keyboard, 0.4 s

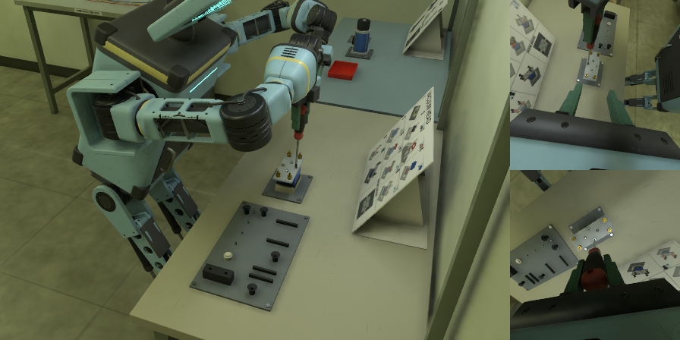R 128 628 1132, 1 100 2, 60 -2 80, 33. L 156 593 1300, -23 75 -62, -94 0 35, 46. Base. Camera 856, 0 57 82, 100 -1 0

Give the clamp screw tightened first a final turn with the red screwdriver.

R> a2 s1 e35 j1 x32
